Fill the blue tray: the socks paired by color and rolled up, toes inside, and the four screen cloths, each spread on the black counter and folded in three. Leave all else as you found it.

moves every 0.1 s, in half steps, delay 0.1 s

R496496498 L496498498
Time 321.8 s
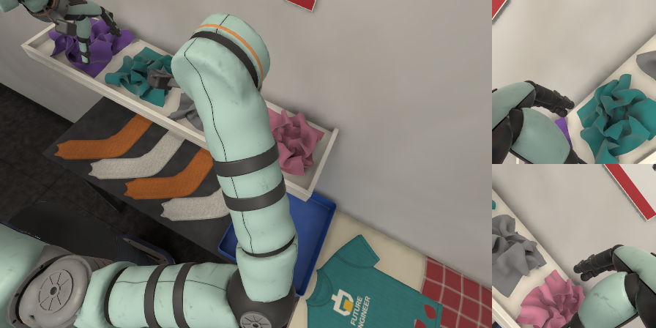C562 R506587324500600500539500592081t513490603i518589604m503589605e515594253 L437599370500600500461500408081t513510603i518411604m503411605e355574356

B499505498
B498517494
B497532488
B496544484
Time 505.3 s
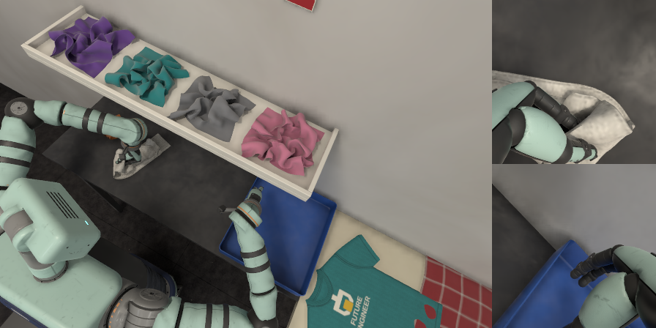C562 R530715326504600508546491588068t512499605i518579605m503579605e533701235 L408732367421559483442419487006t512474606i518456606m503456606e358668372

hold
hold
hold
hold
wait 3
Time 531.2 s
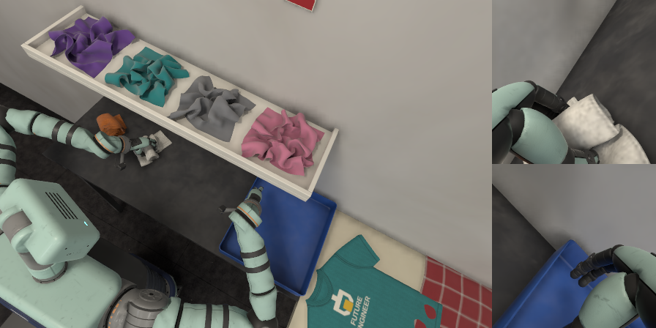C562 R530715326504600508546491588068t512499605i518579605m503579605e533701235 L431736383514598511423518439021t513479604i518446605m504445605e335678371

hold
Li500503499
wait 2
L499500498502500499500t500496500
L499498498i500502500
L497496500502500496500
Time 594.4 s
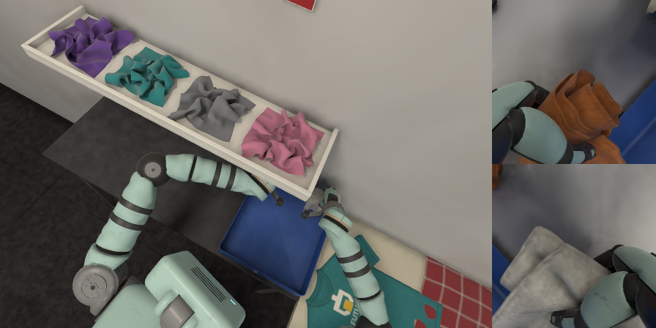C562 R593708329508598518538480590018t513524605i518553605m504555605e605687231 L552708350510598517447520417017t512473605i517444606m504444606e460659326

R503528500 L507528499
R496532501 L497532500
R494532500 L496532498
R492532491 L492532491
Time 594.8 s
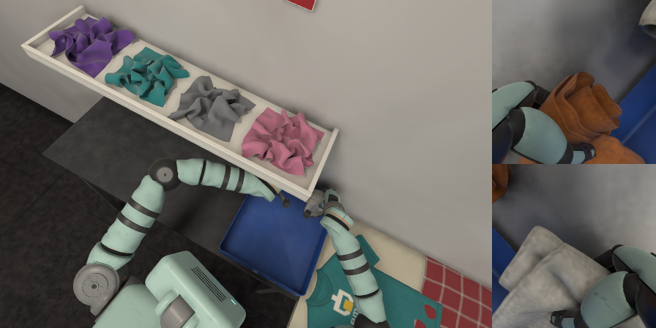C562 R595716329506599516538483591018t513524605i518553605m504555605e605691231 L556716350509598515447517417017t512473605i517444606m504444606e465664326

R490530482 L489532483
R488530479 L486530478
R486530478 L486530478
R485528476 L486530478
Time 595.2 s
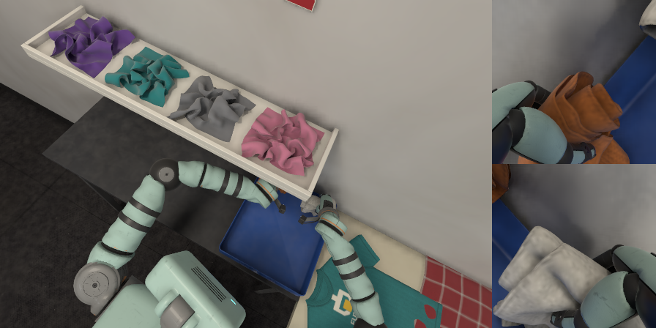C562 R593723327506599516538483591018t513524605i518553605m504555605e606693228 L554723347509598515447518417017t512473605i517444606m504444606e464666327

R485526476 L485528476
R485526476 L485526476e503506500
R485526476 L485524476498500501500
R488526479497500503500 L486524478497500503500
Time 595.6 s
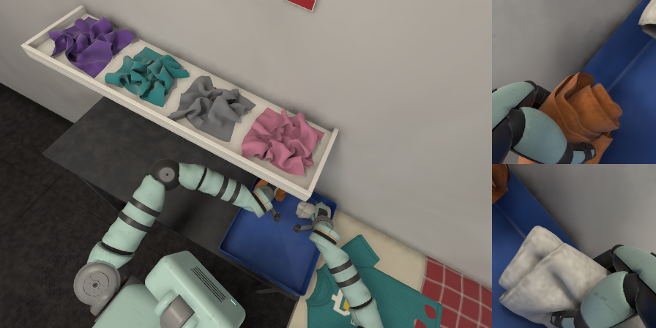C562 R591730322507598516538483591018t513524605i518553605m504555605e606695224 L552730342509598515447518417017t512473605i517444606m504444606e464668328

R489522483493500504500 L489524483493500504500
R492512491 L492514491
hold
hold
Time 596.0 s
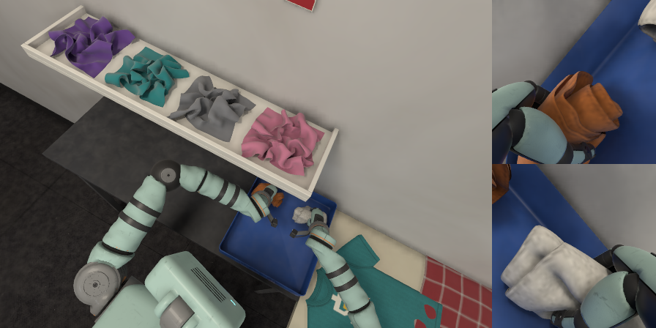C562 R589735318505599513538486591018t513524605i518553605m504555605e607697222 L550735339508599512447514417017t512473605i517444606m504444606e464669328

hold
hold
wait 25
R501498504496502501500 L501498507497498503500
R505498512490502503500 L505498512491498505500
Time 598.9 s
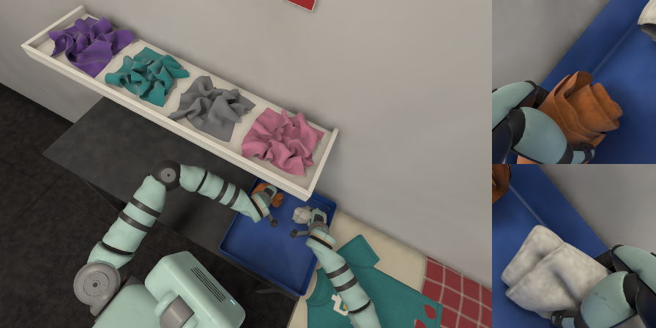C562 R589735318505599512538487591018t513524605i518553605m504555605e607697222 L550735339507599511447513417017t512473605i517444606m504444606e464669328

R506498516488502505500 L506498513490498506500
R506498516488502505500 L506498513490498506500
R506498516488502505500 L506496513490498506500m500501500
R506496513490502503500 L506496516490498506500
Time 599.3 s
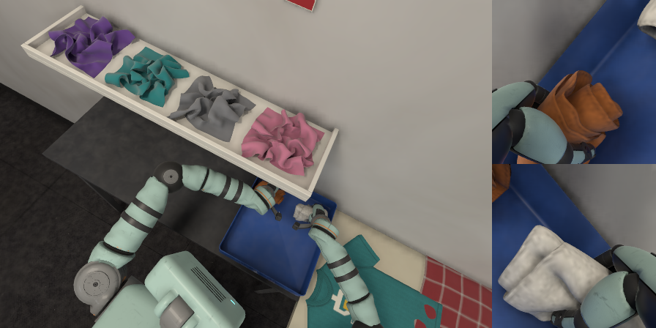C562 R590735321501600503540497591017t513524605i518553605m504555605e606696227 L552735342502600503448504415017t512473605i517444606m504444606e466671327

R506498513490502503500 L506498516490498506500
R506498513491502505500 L505498512491498505500
R502498509494502502500t500499500i500502500m500501500 L501498507494498502500t500501500i500499500m500499500
Rt500496500i500506501m500504500 Lt500505500i500497500m500496500
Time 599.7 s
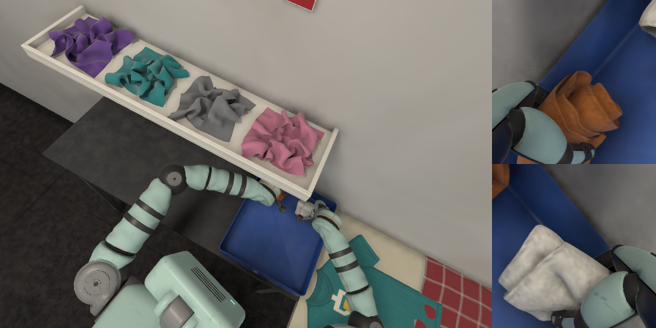C562 R592736324498600496542505591017t513524605i518552605m504555605e604696232 L553735345497600496449495414016t512473605i517444606m504444606e468673326

Rt500494500i500508500m500506500 Lt500508500i500495500m500495500
Ri500507500m500506500 Lt501508500i500495500
Rt500496500i500506500m500505500
Rt500499500
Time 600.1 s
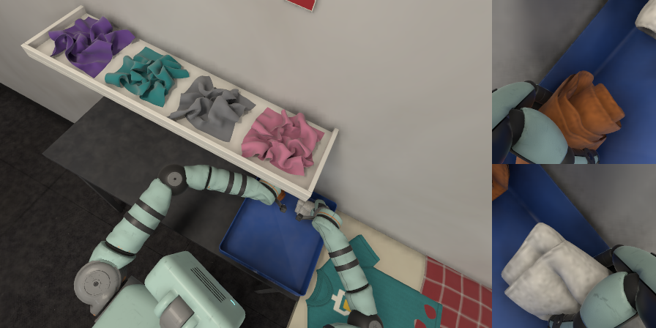C562 R592735324498600495542505591029t512518605i518559605m504560605e604696233 L553735345497600495449495414029t512481605i517440606m504440606e468673326

Ri499504500
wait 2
Rt500497499i500504500m500504500 Li500499500m500498500
Rt500495500i500506500m499506500 Lt500505500i500495500m500494500
Rm499507500
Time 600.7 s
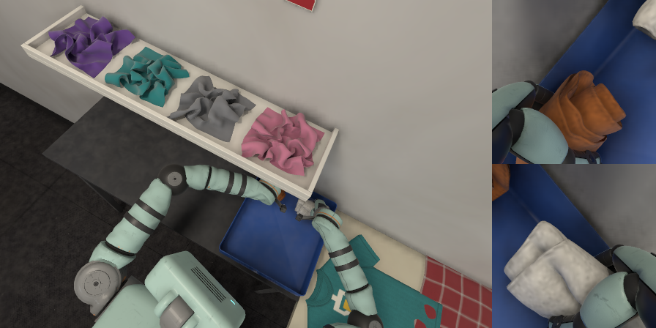C562 R592735324498600496542505591035t512517604i517564605m504564605e604696233 L553735345498600495449495414032t513483605i517438606m504439605e468673326

Ri500505500 Li500497500
hold
Ri501501501
Rt500496500i501504501m501504501 Li500499500m500499500
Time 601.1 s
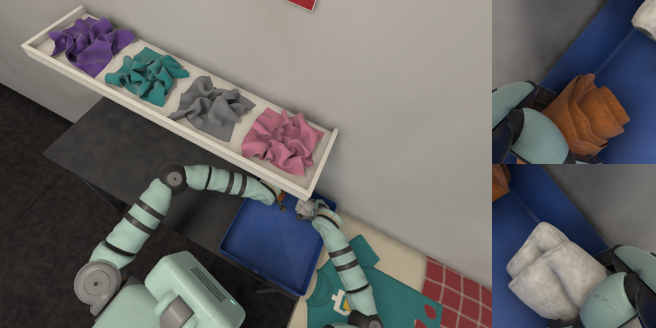C562 R592735324498600496542505591044t512513605i518569605m503569605e604696233 L553735345498600495449495414041t513488605i517434606m504434605e468673326

Rt500495499i501505500m501505500 Lt500505500i500495500m500495500
Rt500495500
Rm500503500
hold
hold
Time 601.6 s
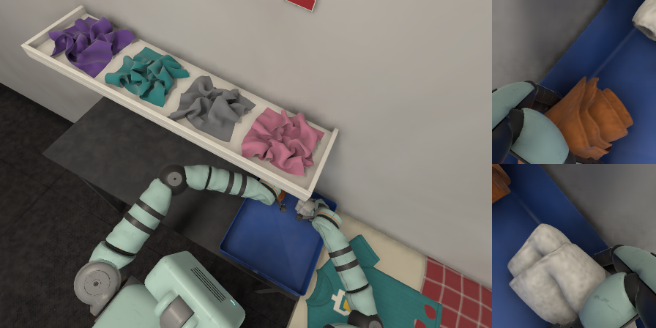C562 R592735324498600496542505591054t512507605i518574605m504574605e604696233 L553735345498600495449495414050t513492605i518430606m504430605e468673326

Rt501496500i500504500m500504500 Lt500503500i500496500m500496500
Rt501495500i500505500m500506500 Lt500505500i500494500m500493500
Ri500505500 Li500495500m500492500
Rt500498500 Lm500493500
Rt500496500i500505500m500505500 Lt500504499i500496499m500493499
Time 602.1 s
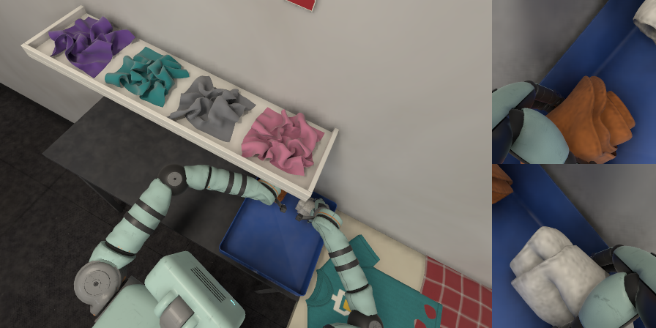C562 R592735324498600496542505591063t513503605i518578605m504579605e604696233 L553735345498600496449495414060t513496605i518424606m504423605e468673326

Rt500495500i499507500m500507500 Lt500506500i500495500m500492499
Ri499506499
Lt500503500m500499500
Rt500501500i500502500 Lm500503501
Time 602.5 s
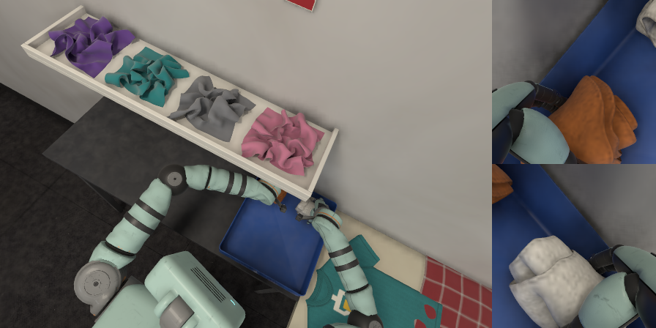C562 R592735324498600496542505591074t513498605i517585605m504585605e604696233 L553735345498600495449495414072t513502605i518419606m504415605e468673326

Rt500506500i500497501m500498500 Lt500501500m500502501
Rt500510501i500492502m500495500 Lt500496500i500503500m500503500
Rt500499500i500497500m500499500 Lt500500499i500499500m500501500
Rt500503500i500497500m500498500 Li500499500
